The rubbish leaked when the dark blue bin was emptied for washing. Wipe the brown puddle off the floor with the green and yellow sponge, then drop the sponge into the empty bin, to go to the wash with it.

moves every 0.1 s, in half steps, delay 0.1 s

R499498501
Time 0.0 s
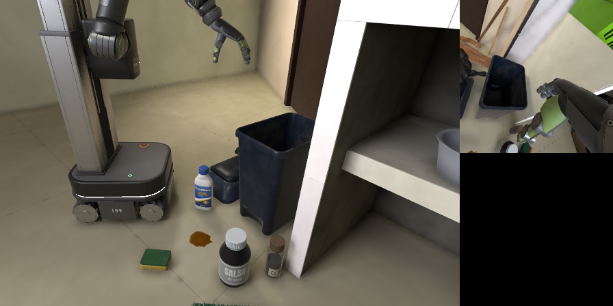C529 R500542482500600500600500506083t516498613i525600610m507602614r489602610l471598591e409478513

R495510497500504500500
R489526488500510500500
R479552476500518500500
R471576464500528500500
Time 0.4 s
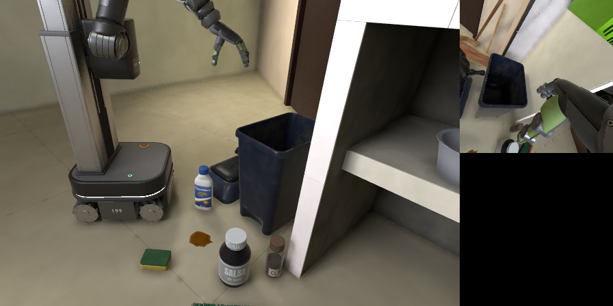C529 R498545480500600500600500502083t516498613i525600610m507602614r489602610l471598591e409478513

R462594457500536500500e509502495
R459600454500538500500e515500484
R456604451500538500500
R456604451499538499500
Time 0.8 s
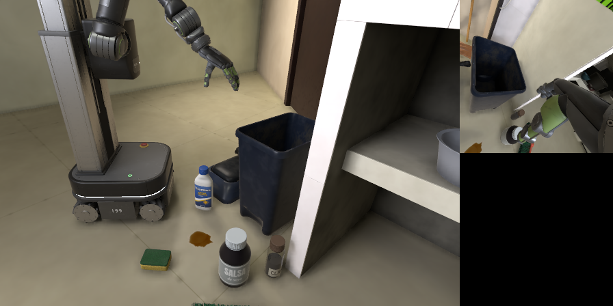C529 R491563472500600501598500478083t516498613i525600610m507602614r489602610l471598591e410478512

R456594456499536501500
R457580466498532504500e500498370
R465566472499526501500e505510391
R469566474499524499500
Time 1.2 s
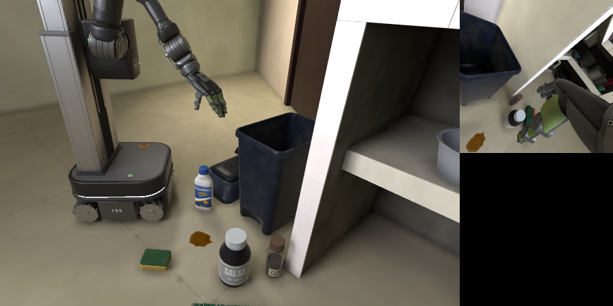C529 R482583463499600501589501455083t516498613i525600610m507602614r489602610l471598591e411477485

R462580466499530499500
R451596460500536500500
R446602457497540500500
R444602458497540500500
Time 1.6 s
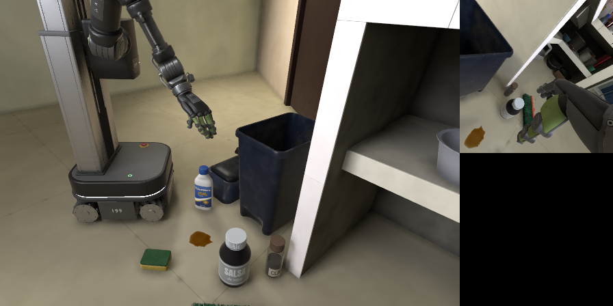C529 R475598457500600501579500438083t516498613i525600610m507602614r489602610l471598591e415483469

R443600460499540501500
R441600461500538500500e528590430
R440600462500538500500e521596433
R438602464500540500500e512604438
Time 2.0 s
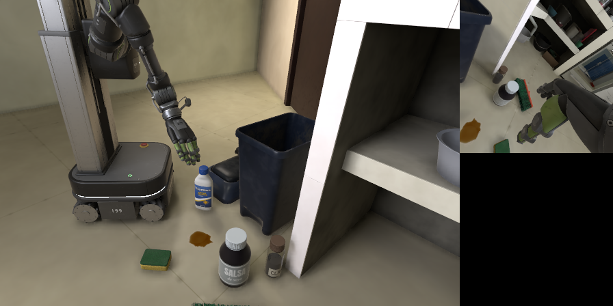C529 R463618449500600500560500420083t516498613i525600610m507602614r489602610l471598591e422499453

R438600464500540500500e503604446
R438598466500538500500e490606453
R435598466500538500500
R434596468500538500500
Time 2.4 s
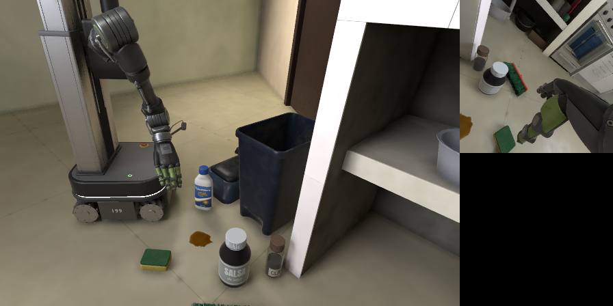C529 R450641441500600501533501406083t516498613i525600610m507602614r489602610l471598591e421525440

R435592466497538500500
R434588468497536500500
R434588470499536501500e544564525
R439584476501534501500
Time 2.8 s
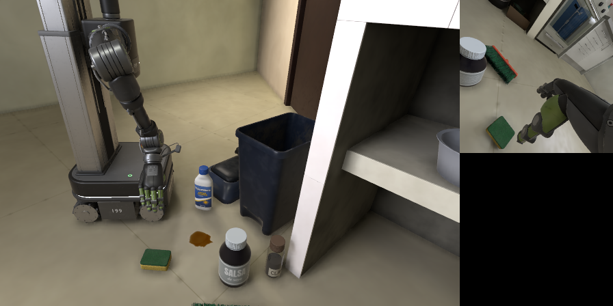C529 R439657435500600499511499401083t516498613i525600610m507602614r489602610l471598591e419538438

R453566486501526501500
R464544489500518500500
R482522495
R493506498
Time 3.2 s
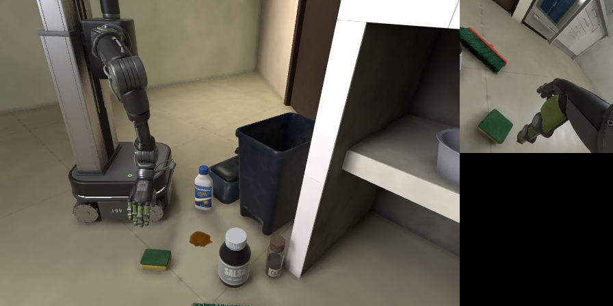C529 R430669432500600500494500400083t516498613i525600610m507602614r489602610l471598591e426549443

hold
R499498501
hold
R500502500
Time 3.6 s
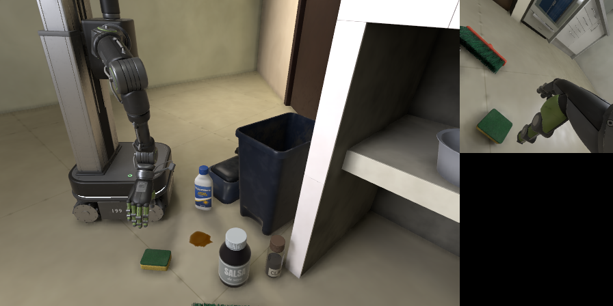C529 R429669432500600500495500400083t516498613i525600610m507602614r489602610l471598591e426549443

R500510500e499512499
R500524500e499526499
R499538501e497540497
R501550501e500550500
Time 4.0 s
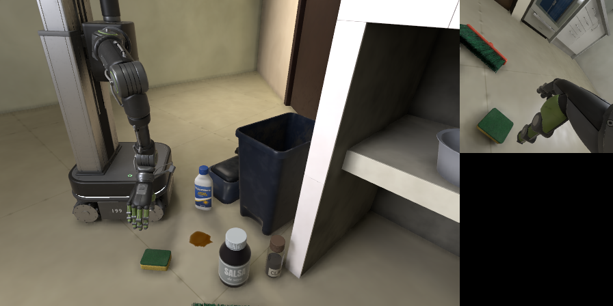C529 R429674432500600500495500400083t516498613i525600610m507602614r489602610l471598591e426554444

R500560500e504560504
R500560500e505560506
R499556501e503556503
R501550501e500550500
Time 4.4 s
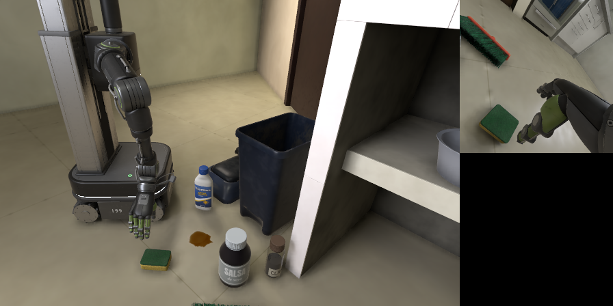C529 R429686432500600500495500400083t516498613i525600610m507602614r489602610l471598591e427565444

R500550500e500550500
R500546500e499548499
R499548501e500548500
R500548500e500548500
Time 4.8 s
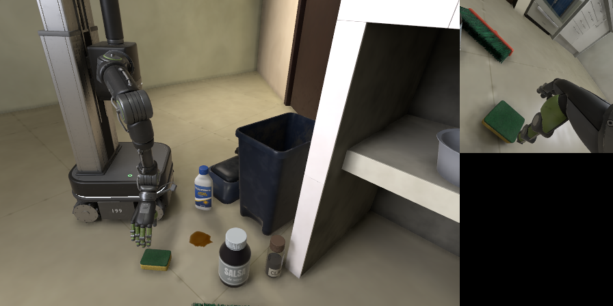C529 R429696432500600500495500400083t516498613i525600610m507602614r489602610l471598591e427575444

R500546500e500548500
R500544500e499546499
R499546501e500546500
R500542500e499544499
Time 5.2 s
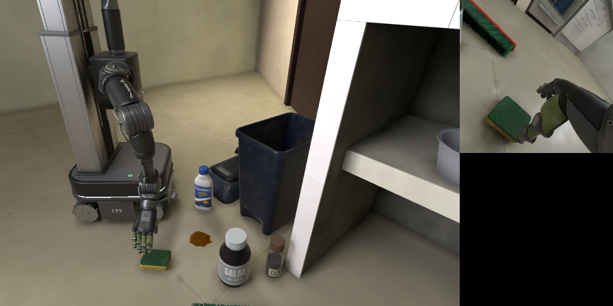C529 R429704432500600500495500400083t516498613i525600610m507602614r489602610l471598591e427582444

R501532501e495534494
R500518500e493520493
hold
hold
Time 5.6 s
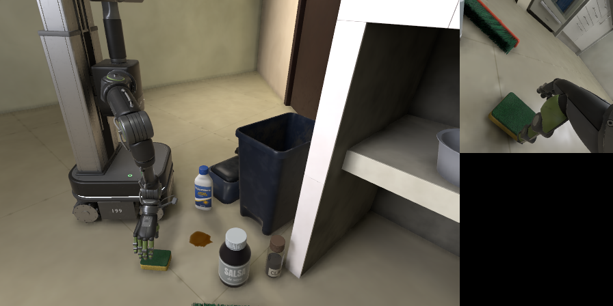C529 R429710432500600500495500400083t516498613i525600610m507602614r489602610l471598591e426589443

hold
hold
hold
R504514502
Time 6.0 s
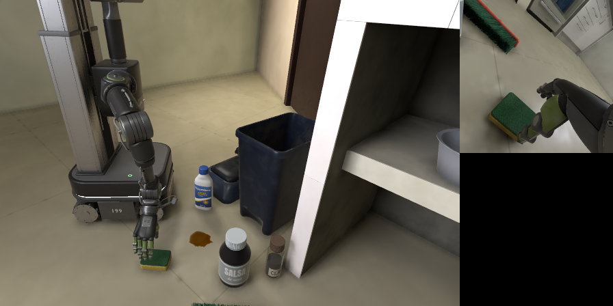C529 R429710432500600500495500400083t516498613i525600610m507602614r489602610l471598591e426589443

R507532502
R508552503500502500500
R508562503
R505558503
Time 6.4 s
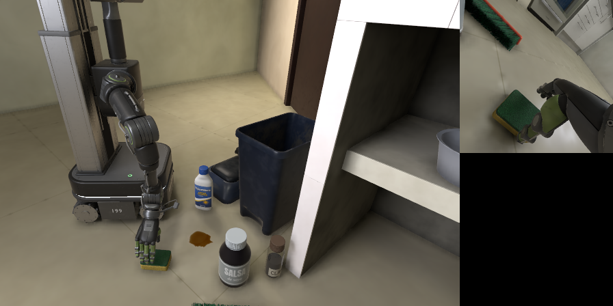C529 R431719432500600500494500400083t516498613i525600610m507602614r489602610l471598591e430598449

R504546502
R500534500
R501528501
R500516500
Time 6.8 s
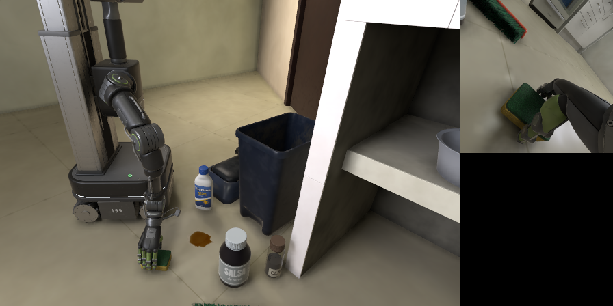C529 R431726432500600500494500400083t516498613i525600610m507602614r489602610l471598591e431604453

hold
hold
hold
hold
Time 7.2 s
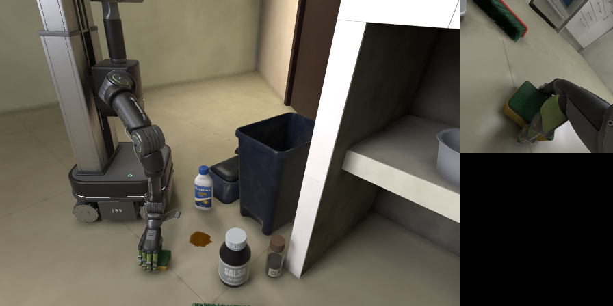C529 R431728433500600500494500400083t516498613i525600610m507602614r489602610l471598591e431606455

Rt500503500i500498501m500497500r500498501l500498501
Rt500508500i500493502m500492500r500492501l501495503
Rt500512500i500490503m500488500r500489501l501493504
Rt500511500i500491502m500488500r500489500l501494503
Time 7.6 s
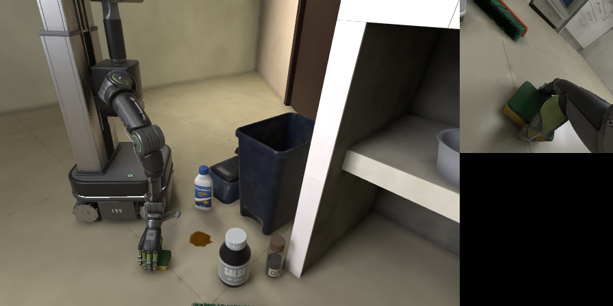C529 R431728432500600500494500400073t516505614i525595611m506594614r489594611l471593593e431606455

Rt500511500i500491502m500488500r500489500l501492503
Rt500511500i500491502m500488500r500488500l500490503
Rt500499500i500492501m500489500r500489500l500491503
Ri500490501m500495500r500495500l500494502
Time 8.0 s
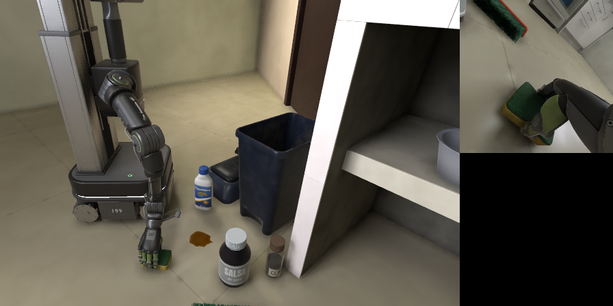C529 R431728432500600500494500400060t517509614i525587613m506584615r489584611l472583597e431606455

Ri500491501m500495500r500495500l500499500
Rt500509500i500502500m500498499r500498500
Rt501524499i500497500m500495499l500501500
Rt502536495i499489500m500491498r500498500l500501500
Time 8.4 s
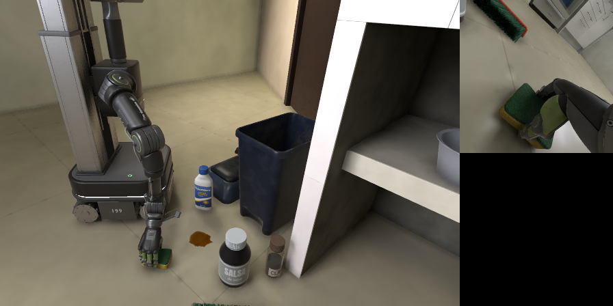C529 R431728432500600500494500400061t517505613i525584614m506581614r489581611l472579598e431606455

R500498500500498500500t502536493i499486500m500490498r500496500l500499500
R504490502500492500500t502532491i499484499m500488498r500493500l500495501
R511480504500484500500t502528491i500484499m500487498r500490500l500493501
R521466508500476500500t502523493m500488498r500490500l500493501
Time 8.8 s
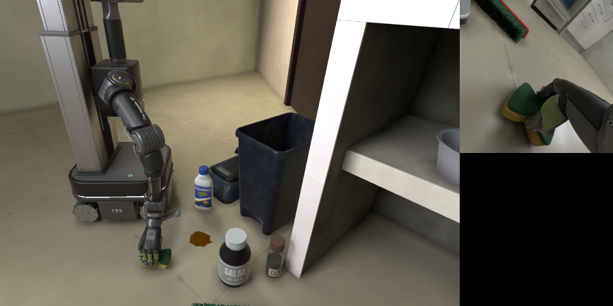C529 R432726433500600500499500400032t517526612i524575614m507574614r489577612l472576599e431604454

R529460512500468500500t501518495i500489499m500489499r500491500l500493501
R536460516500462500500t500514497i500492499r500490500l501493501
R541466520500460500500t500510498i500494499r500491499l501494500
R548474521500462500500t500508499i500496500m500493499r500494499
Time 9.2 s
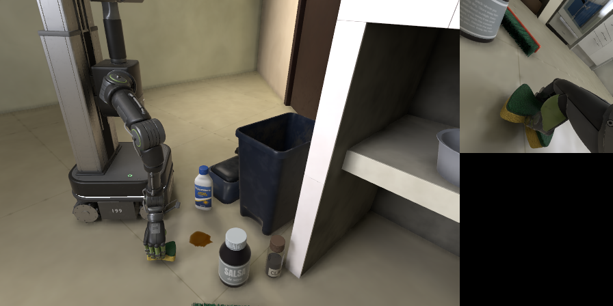C529 R438719435500600500519500402031t517524613i525572614m507570615r489571612l472569599e432599452

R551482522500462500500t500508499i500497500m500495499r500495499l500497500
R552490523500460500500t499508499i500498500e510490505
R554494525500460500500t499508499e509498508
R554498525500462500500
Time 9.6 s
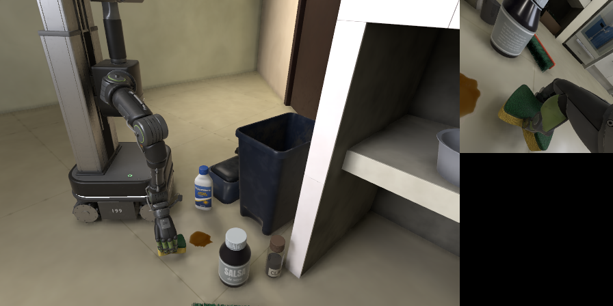C529 R449716440500600500548500412039t517516614i525574614m507569615r489569612l472566599e435595453

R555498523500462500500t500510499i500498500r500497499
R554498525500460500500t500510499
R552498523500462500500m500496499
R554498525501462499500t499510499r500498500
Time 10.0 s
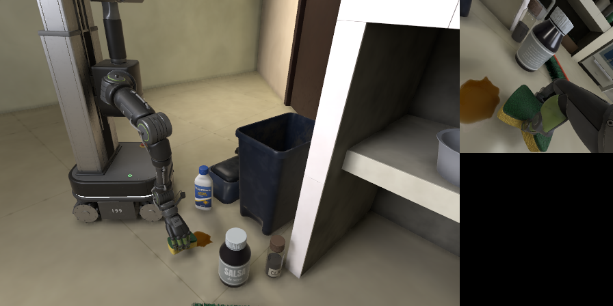C529 R459716444499600500567501426042t517514614i525574614m507569615r489569612l472566599e437594455

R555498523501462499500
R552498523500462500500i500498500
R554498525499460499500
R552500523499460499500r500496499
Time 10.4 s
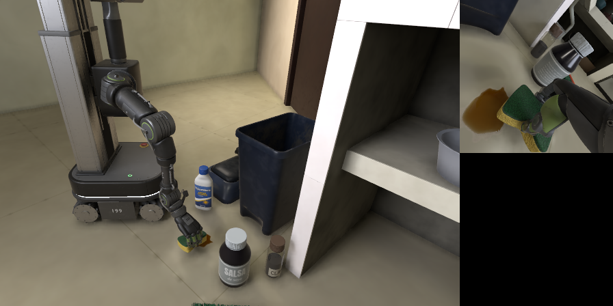C529 R469716449499600500584501446043t517513614i525575614m507569615r489570612l472566599e440594457

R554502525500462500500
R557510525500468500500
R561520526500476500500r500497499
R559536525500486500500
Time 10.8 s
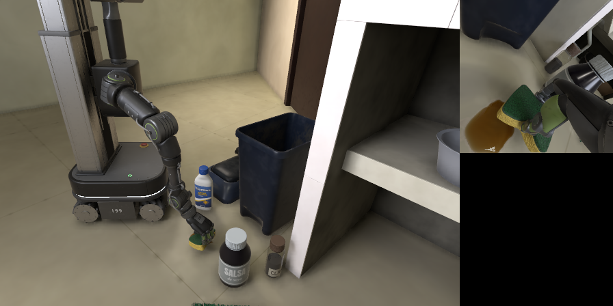C529 R482719454499600500595501469043t517512614i525575614m507569615r489569612l472566599e442598462

R552546523r500498500
R537542518r500499500
R523530511
R511516506r500497499
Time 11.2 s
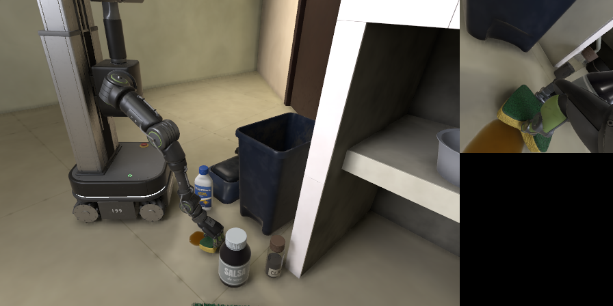C529 R490726457499600500596501472043t517513614i525575614m507569615r489570612l472566599e441607468

hold
hold
R500500500r500499500
hold
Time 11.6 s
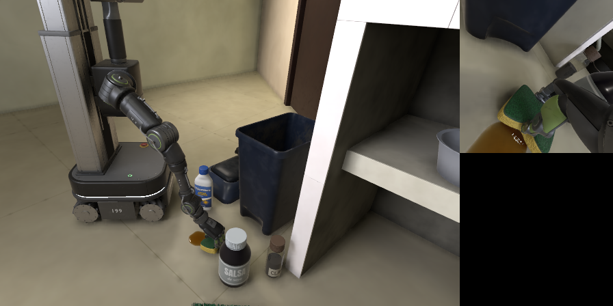C529 R491727458499600500596501472044t516512614i525575614m507569615r489570612l472566599e440610470

hold
Rr500497499
R491500502
R478500506r500498499
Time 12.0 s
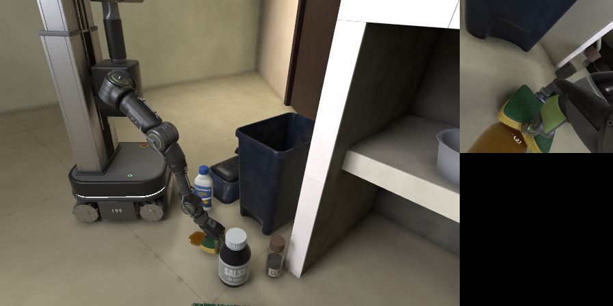C529 R491727458499600500596501472044t516512614i525575614m507569615r489571612l472566599e439610470

R464500511r500499500
R454500514501500499500r500499500
R447502515r500499500
R444502515500500500500
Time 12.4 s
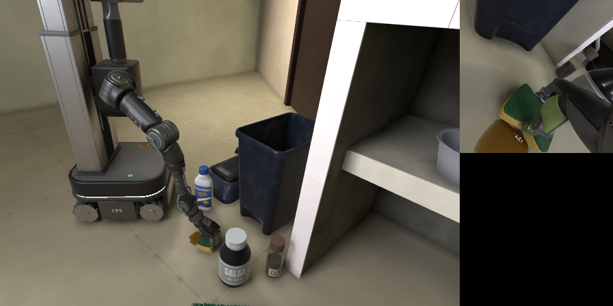C529 R484727460500600500596500472044t516512614i525575614m507570615r489572612l472566599e440608469

R442502513
R442502513
R442502513
R444502515
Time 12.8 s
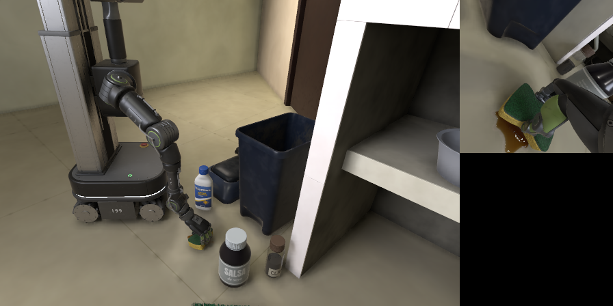C529 R473727463501600500596499472044t516513614i525575614m507570615r489572612l472567599e440606467

R444502515
R444502515500500500500
R452502518
R470502526
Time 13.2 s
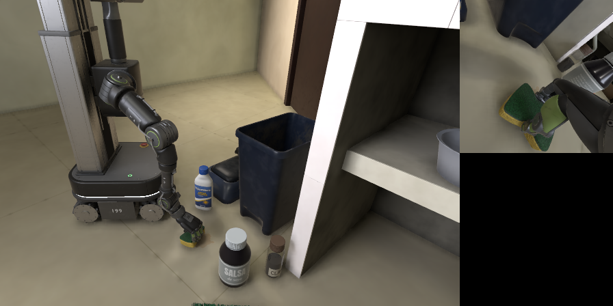C529 R465728466501600500596499472044t516513614i525575614m507570615r489572612l472567599e440606466

R497502524
R523502511
R541502498
R552498492
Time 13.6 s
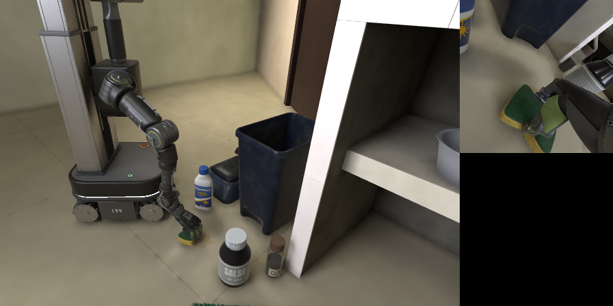C529 R466728468500600500596500472044t515511614i525574614m507569615r489572612l472567599e440606468

R556498488
R556498485
R553498485
R555496484
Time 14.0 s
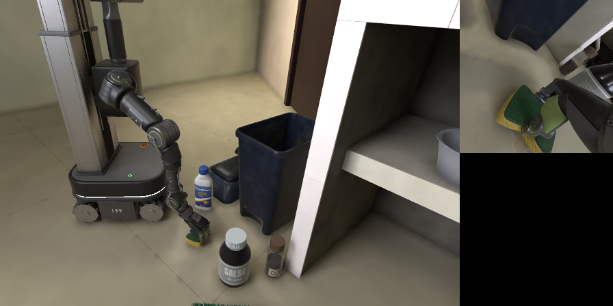C529 R476728466500600500596500472045t515510614i525574614m507569615r489572612l472567599e441607469

R555498484
R553498485
R553498485
R553498485
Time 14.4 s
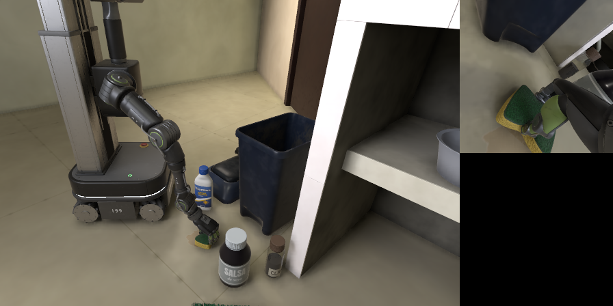C529 R487728463500600500596500472045t515510614i525574614m507569615r489572612l472567599e441609471

R548500485
R540500488
R530498489
hold
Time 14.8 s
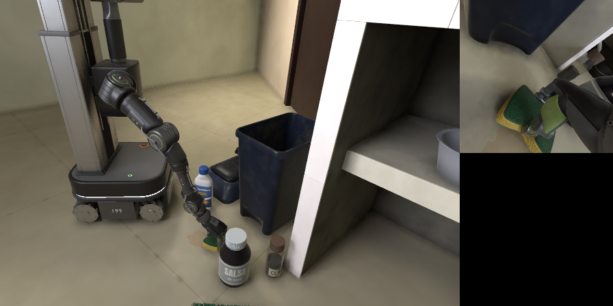C529 R494728461500600500596500472045t515510614i525574614m507569615r489572612l472567599e440611473

hold
hold
R497480497
R495458494
